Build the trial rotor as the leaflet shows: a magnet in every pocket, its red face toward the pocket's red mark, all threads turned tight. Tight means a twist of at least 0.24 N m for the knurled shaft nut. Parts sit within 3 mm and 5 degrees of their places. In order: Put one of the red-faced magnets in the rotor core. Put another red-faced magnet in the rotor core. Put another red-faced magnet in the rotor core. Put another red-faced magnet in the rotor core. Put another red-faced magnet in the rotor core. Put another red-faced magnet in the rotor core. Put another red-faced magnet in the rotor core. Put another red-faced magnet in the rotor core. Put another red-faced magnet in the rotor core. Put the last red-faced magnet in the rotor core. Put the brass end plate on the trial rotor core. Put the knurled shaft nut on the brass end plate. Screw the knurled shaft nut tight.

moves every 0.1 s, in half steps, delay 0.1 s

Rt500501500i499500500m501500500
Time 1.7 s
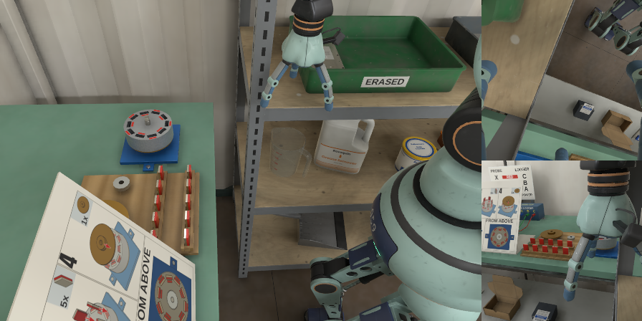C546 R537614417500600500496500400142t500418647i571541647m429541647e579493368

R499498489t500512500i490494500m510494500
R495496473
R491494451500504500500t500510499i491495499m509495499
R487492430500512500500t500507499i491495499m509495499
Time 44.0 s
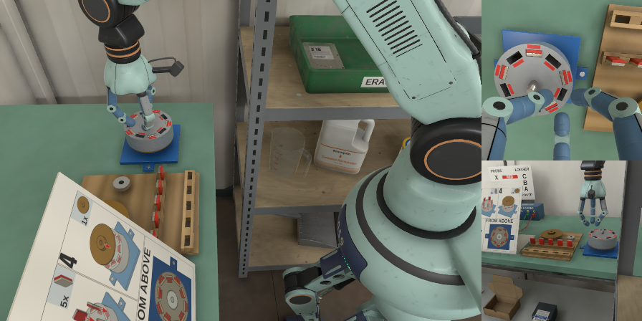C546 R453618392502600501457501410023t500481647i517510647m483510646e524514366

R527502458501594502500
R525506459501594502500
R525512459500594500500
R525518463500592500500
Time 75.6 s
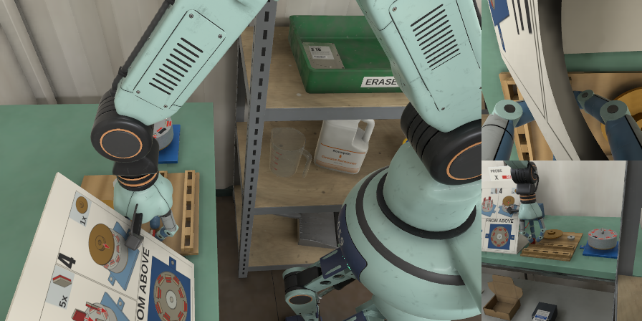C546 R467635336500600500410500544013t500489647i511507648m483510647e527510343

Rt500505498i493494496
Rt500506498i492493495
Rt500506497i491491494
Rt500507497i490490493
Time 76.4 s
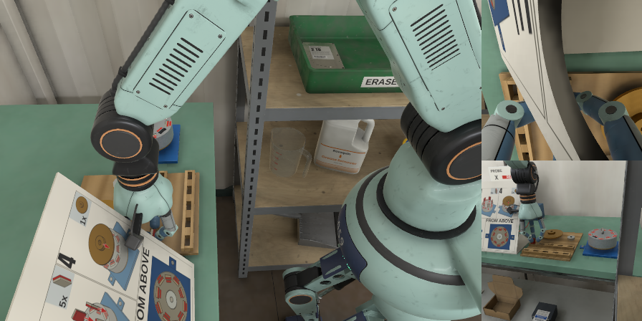C546 R467635336500600500410500544011t500490647i509506647m483510647e526510343

R498448501500496500500
R499426509500476500500
R499420520500450500500
R495436540500430500500
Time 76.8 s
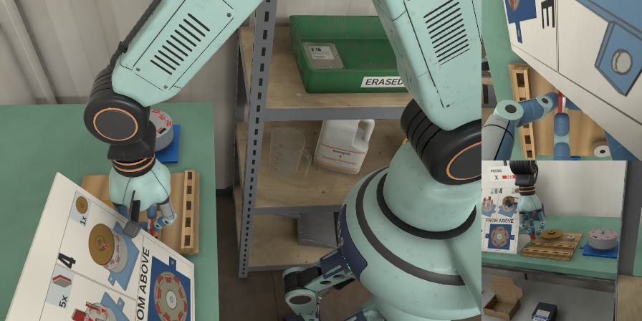C546 R467625337500600500407500537011t500489647i509506647m483510647e532506344

R493462558499416498500
R493484569499410498500
R492496571500410500500
R493500573503410501500
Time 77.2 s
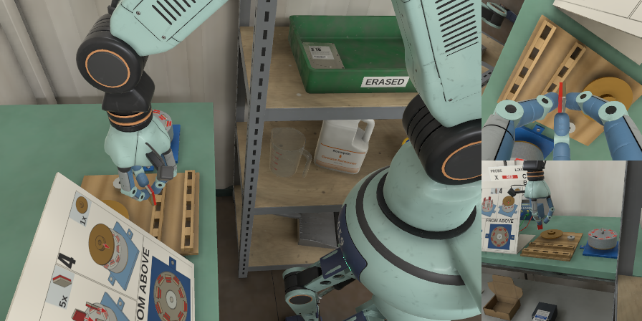C546 R466615348500600499402500479011t500489647i509506647m483510647e536503348

R494500572503410501500
R494500572500408500500
R493500573500408500500
R493500573500408500500
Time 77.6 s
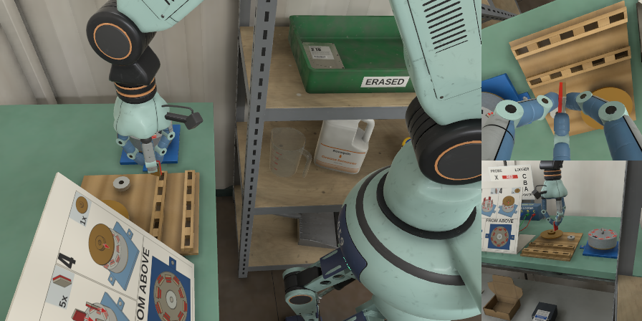C546 R464615363500600499437499422011t500489647i509506647m483510647e535504353

R493500573501410502500
R494500572503408501500
R494500572503410501500
R493502575500416500500
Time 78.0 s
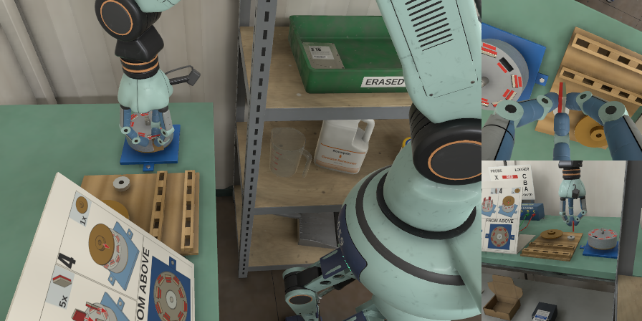C546 R463615380500600500501500400011t500489647i509506647m483510647e532506359

R493504575500424500500
R495512557501452502500
R497518537503480501500
R498514518
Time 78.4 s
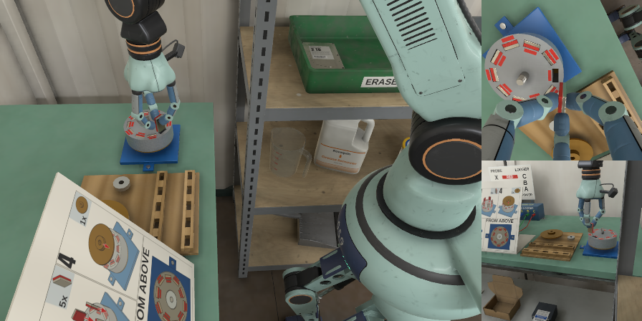C546 R461617394500600499551499414011t500489647i509506647m483510647e529509366

hold
R501500502500500500500
hold
R500500500
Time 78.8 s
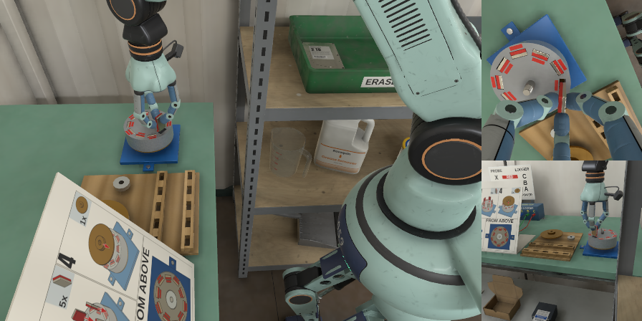C546 R461618397500600500553500415011t500489647i509506647m483510647e528510367

hold
R502504499503500503500
R502508499504500505500
R502506499
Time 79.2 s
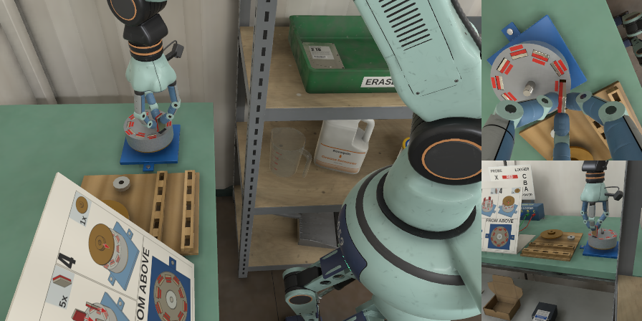C546 R461619397499600501553501415011t500489647i509506647m483510647e529510367

R500506500
R500506500
R500508500
R500508500
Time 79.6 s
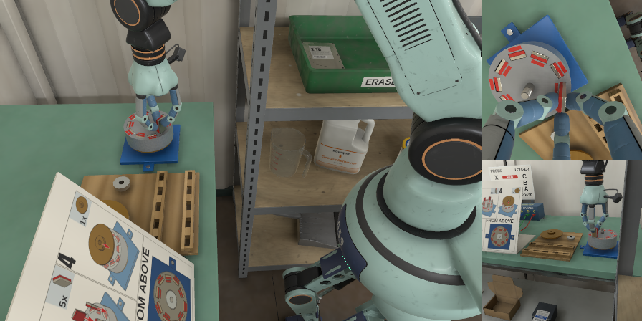C546 R461620397498600502553503415011t500489647i509506647m483510647e529510367

R501508502
R501508502
R500510500
R500510500
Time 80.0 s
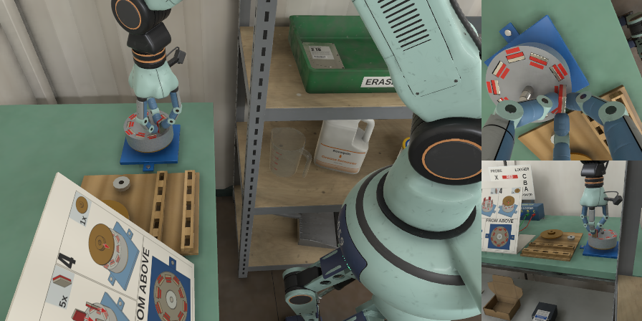C546 R461622397498600502553503415011t500489647i509506647m483510647e528511367

R500510500
R500508500
R500508500
hold
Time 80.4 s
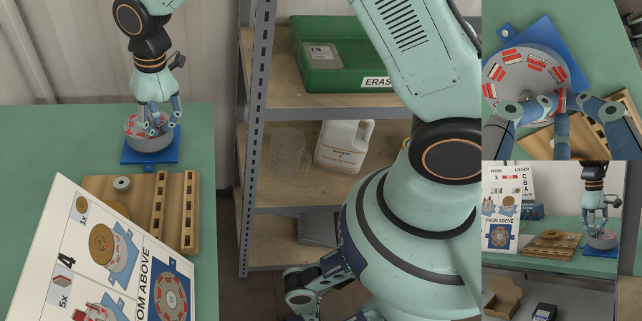C546 R461624397498600502553502415011t500489647i509506647m483510647e527511368

hold
hold
Rt500501500i500499500
Rt500501500i499500500
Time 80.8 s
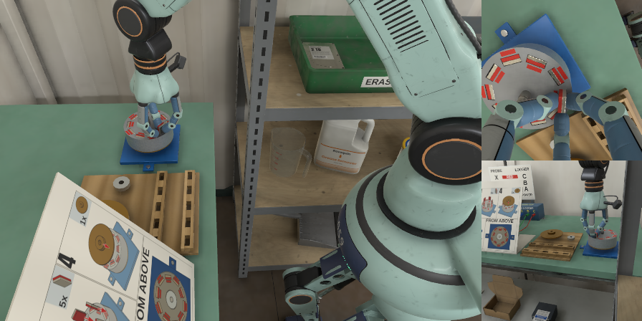C546 R461625397498600502553503415011t500489647i509506647m483510647e527512368

Rt500498500i502501500m498501500
Rt500496499i503501499m496502500
Rt500487499i511505499m491505500
Rt500480499i518509499m486508500
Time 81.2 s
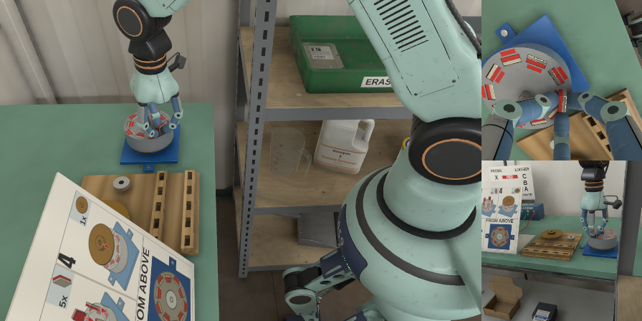C546 R461625397498600502553503415016t500487647i511508647m482510647e527512368

Rt500485500i515507500m491505500
Ri509504500m497502500
Ri503501500
hold
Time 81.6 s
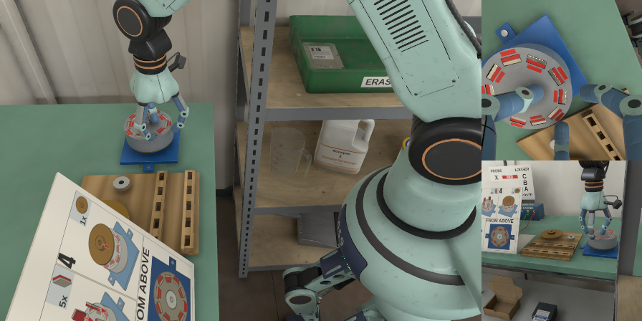C546 R461625397498600502553503415048t500469646i527515647m471517647e527512368

hold
R500498500
R500492500
R500480500
R494470483
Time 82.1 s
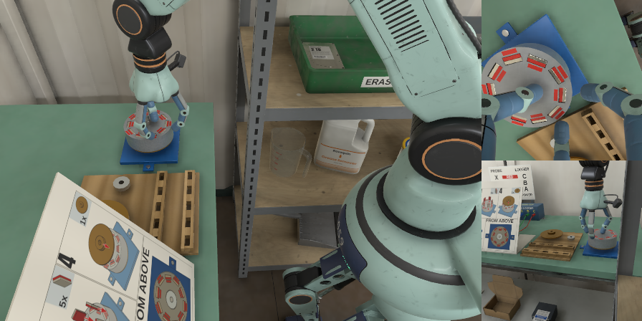C546 R461624397498600502553503415048t500468647i527516646m472516647e527511367

R481466454
R470474424
R460490402499500498500
R457504392
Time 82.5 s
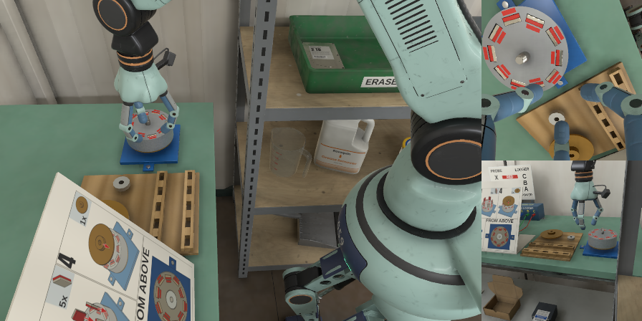C546 R457617385498600502553503415048t500468647i527516646m472516647e528509363

R455510389
R455510389497500499500
R456510390
R458520396497500499500
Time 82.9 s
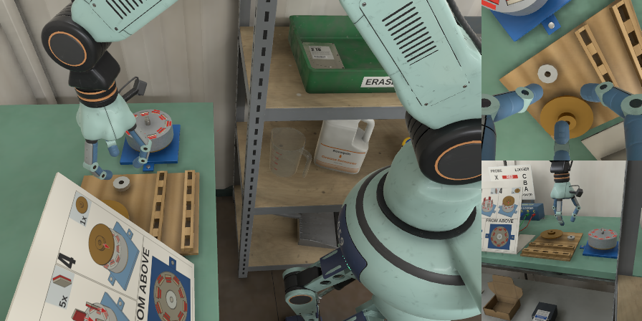C546 R447619361500600501553501415048t500468647i527516646m472516647e523513354

R465536409
R474548435
R488550468
R497536492
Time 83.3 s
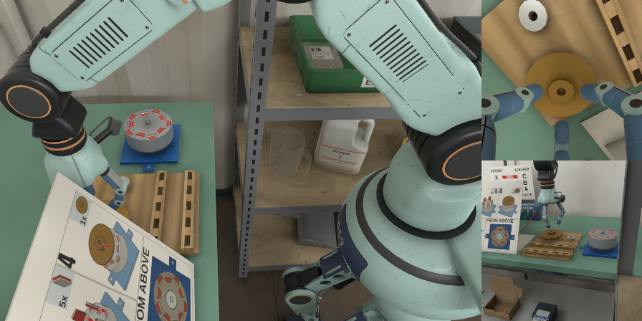C546 R440627344500600501553501415048t500468647i527516646m472516647e515520347

R500516500
hold
hold
hold
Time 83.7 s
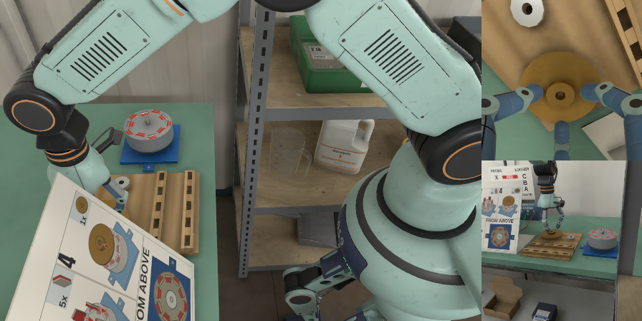C546 R440631343500600500553500415048t500468647i527516646m472516647e513522346

R498512501
R498524501
R498526501
R498522501
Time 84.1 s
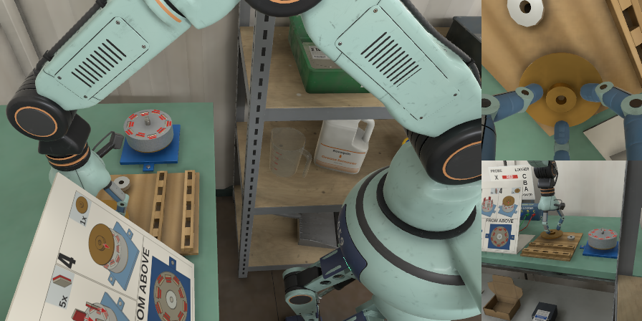C546 R440634343500600500553500415048t500468647i527516646m472516647e512523346

R501514502
R500504500498500501500
hold
Rm501500500
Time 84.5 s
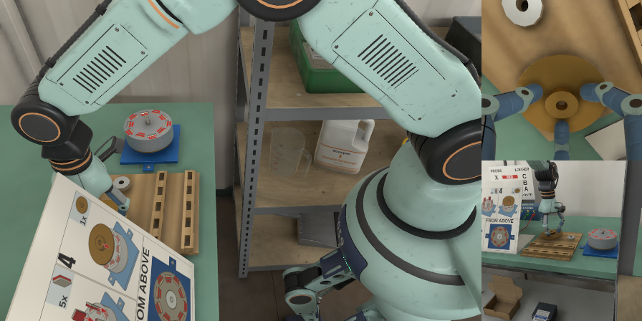C546 R440636343500600500553500415048t500468646i527515646m472516646e511525346

Rt500506500i495498500m505497500
Rt500504499i495497499m505497499
Rt500515495i482490493m518490493
Rt500523490i472484484m528484484
Rt500523489i471484482m528484482
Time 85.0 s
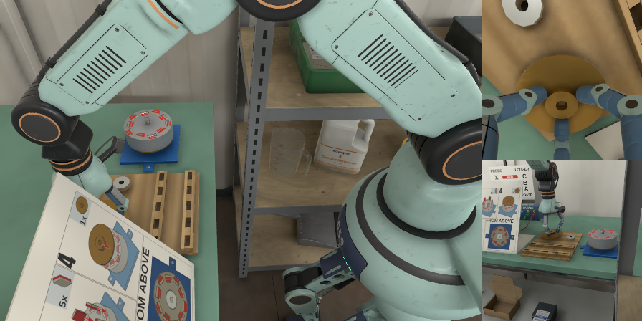C546 R440636343500600500553500415032t500475645i521512645m480512645e511525346

Ri474484483m526485483
hold
hold
Rm525485484
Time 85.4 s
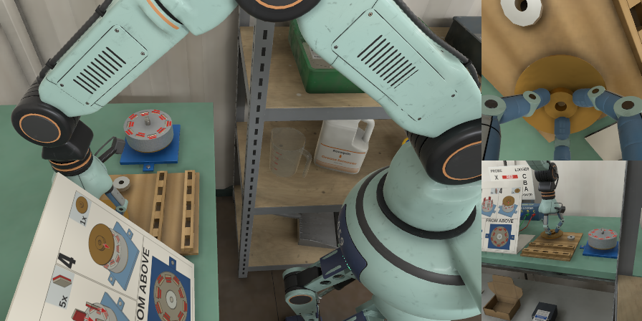C546 R440636343500600500553500415028t500477644i518511644m482511644e511525346

hold
R501498502
hold
hold
R500498500
